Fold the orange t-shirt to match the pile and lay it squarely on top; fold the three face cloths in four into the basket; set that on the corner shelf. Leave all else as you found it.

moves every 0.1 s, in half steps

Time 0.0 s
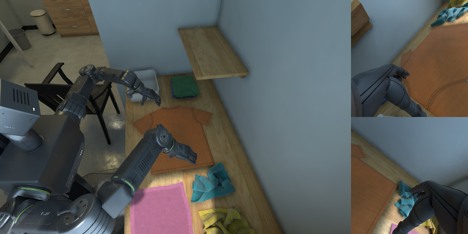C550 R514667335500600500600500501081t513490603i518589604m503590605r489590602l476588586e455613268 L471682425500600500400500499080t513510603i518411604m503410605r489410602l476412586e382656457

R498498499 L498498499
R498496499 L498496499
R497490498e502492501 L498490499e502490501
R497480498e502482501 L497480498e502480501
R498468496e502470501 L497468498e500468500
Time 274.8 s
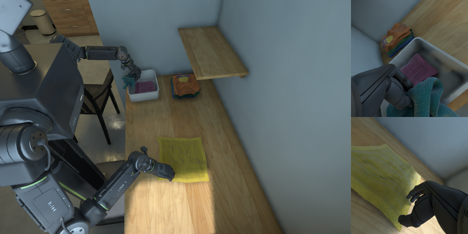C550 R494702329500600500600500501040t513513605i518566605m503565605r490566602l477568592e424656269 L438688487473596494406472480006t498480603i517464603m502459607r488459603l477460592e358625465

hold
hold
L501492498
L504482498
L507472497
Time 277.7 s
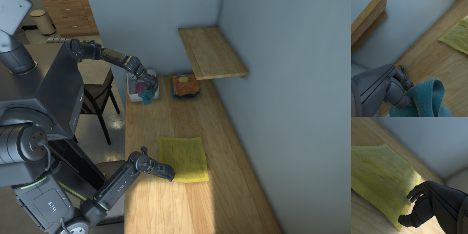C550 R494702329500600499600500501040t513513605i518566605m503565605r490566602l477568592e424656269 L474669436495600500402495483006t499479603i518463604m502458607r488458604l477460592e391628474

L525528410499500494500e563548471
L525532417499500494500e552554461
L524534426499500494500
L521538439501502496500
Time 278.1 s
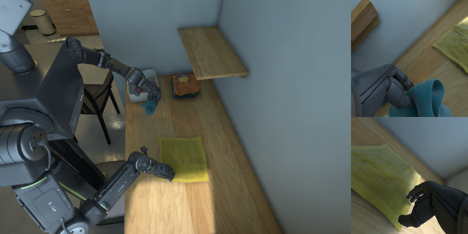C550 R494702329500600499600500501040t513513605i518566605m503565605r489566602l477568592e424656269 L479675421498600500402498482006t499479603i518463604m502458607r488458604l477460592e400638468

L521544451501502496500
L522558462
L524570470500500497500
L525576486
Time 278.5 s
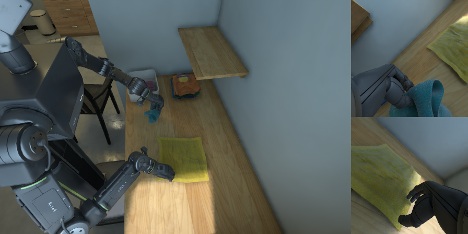C550 R494702329500600500600500501040t513513605i518566605m503565605r489566602l477568592e424656269 L483684414499600500401499483006t499479603i518463604m502458607r488458604l477460592e403646460

L524574500
L521566525
L519556546
L517544559
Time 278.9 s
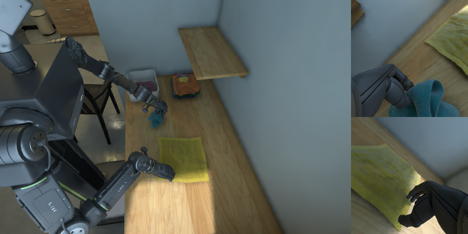C550 R494702329500600500600500501040t513513605i518566605m503565605r489566602l477568592e424656269 L488697417499600500401499483006t499479603i518463604m502458607r488458604l477460592e403648457

L516536563
L516528560
L515522555
L512516548
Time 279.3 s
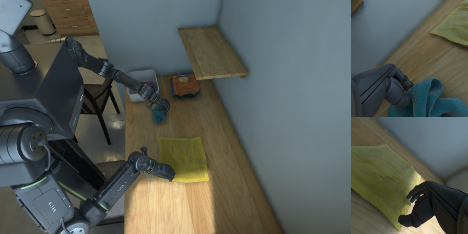C550 R494702329500600500600500501040t513513605i518566605m503565605r489566602l477568592e424656269 L491702427500600500401499483006t499479603i518463604m502458607r488458604l477460592e403645460

L511514543
L510510537
L511508533
L507508527
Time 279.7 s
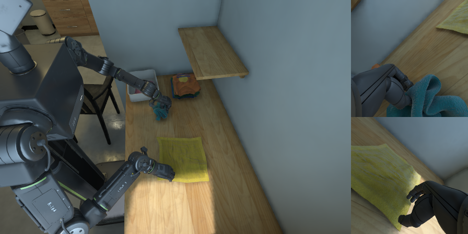C550 R494702329500600500600500501040t513513605i518566605m503565605r489566602l477568592e424656269 L493704434500600500401500483006t499479603i518463604m502458607r488458604l477460592e404644462

L506506522
L502506514
hold
hold
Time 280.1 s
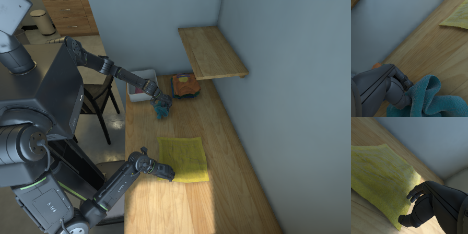C550 R494702329500600500600500501040t513513605i518566605m503565605r490566602l477568592e424656269 L494705437500600500401500483006t499479603i518463604m502458607r488458604l477460592e404643463

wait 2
Lt516464487i498513493m502510494r502504497l498497500
Lt514483497i500493501m501492499r500489501l496486502
Lt513508502i501470504m500475500r500474500l498472501
L498504499t513519501i500469501m500472498r500474499l501469499
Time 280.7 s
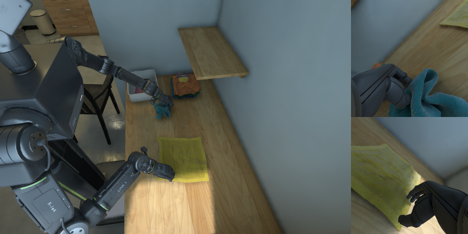C550 R494702329500600500600500501040t513513605i518566605m503565605r489566602l477568592e424656269 L494705437500600500401500483024t507479604i519443608m503441608r488440605l474440594e404643463

Lt511523501i499476498m500477497r502482498l503480498
Lt507520499i499486497r501491498l502490498
Lt505513498i500494499m500496499r501495499l501496499
Li500498500l501497499
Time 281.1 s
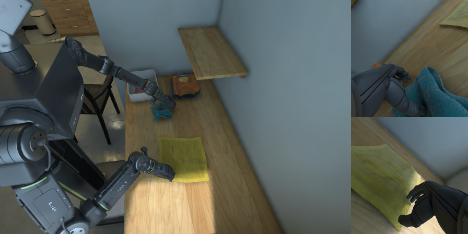C550 R494702329500600500600500501040t513513605i518566605m503565605r489566602l477568592e424656269 L494705437500600500401500483065t516502603i518425605m503425605r490426602l476424592e404643463

Lt501502499
L500500500t500499500m500501500
Lt499497501
L501500498t498496501
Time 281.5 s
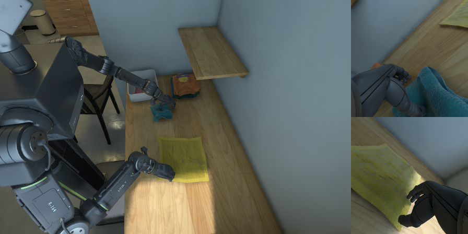C550 R494702329500600500600500501040t513513605i518566605m503565605r490566602l477568592e424656269 L495705437500600500401500483064t516502603i518425605m503425605r490425602l477423591e404643463

Lt498495501
L501500498t498495500
Lt498496500
L502498501t498496500
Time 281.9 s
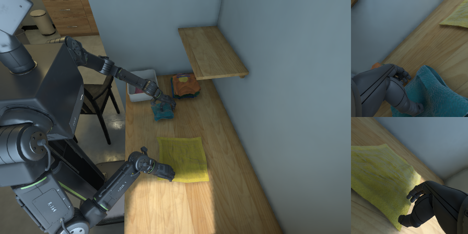C550 R494702329500600500600500501040t513513605i518566605m503565605r490566602l477568592e424656269 L495705437500600500401500483059t513497604i518425605m503425605r490425602l477423591e404643462

Lt498497501
L502500501
hold
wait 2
L501500498
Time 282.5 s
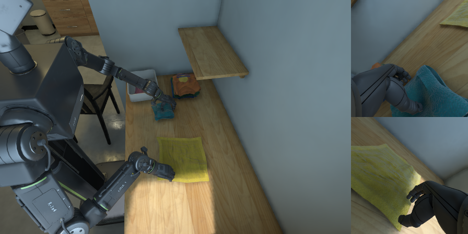C550 R494702329500600500600500501040t513513605i518566605m503565605r489566602l477568592e424656269 L495706437500600500401500483058t512496605i518425605m503425605r490425602l477423591e405643462

hold
hold
L500496500
L500490500
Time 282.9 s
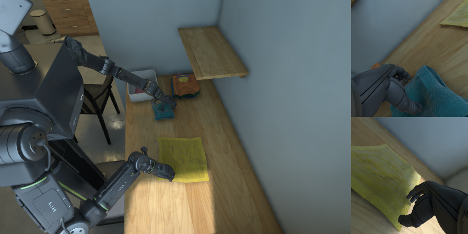C550 R494702329500600500600500501040t513513605i518566605m503565605r490566602l477568592e424656269 L496706437500600500401500483058t512496605i518425605m503425605r490425602l477423591e405644462

L500484500
L500476500t501498500
L498470499t501499500
L498466499t501501500
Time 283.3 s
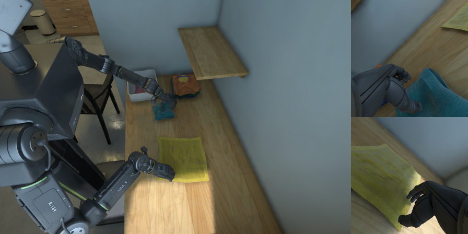C550 R494702329500600500600500501040t513513605i518566605m503565605r489566602l477568592e424656269 L496701437500600500401500483056t513495605i518425605m503425605r490425602l477423591e405642463

L498466499
L498466499
L498470499
L498476499
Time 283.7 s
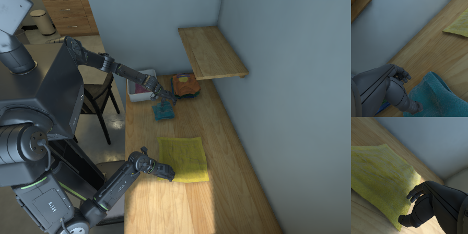C550 R494702329500600500600500501040t513513605i518566605m503565605r490566602l477568592e424656269 L496696437500600500401500483057t513496605i518425605m503425605r490425602l477423591e405640465

L498484499
hold
hold
hold
L490500497t500498500i500503500m500503500r500502500l500503501
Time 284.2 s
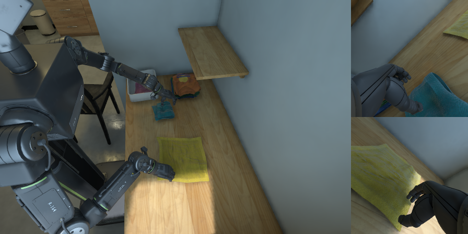C550 R494702329500600500600500501040t513513605i518566605m503565605r489566602l477568592e424656269 L496695437500600500401500483058t513496605i518425605m503425605r490425602l477423591e405640466

L482502494t500497500m500501500
L473506493t500488499i500507500m500503500
L469508492t500499500i500501500m500501500l500501500
L471508492
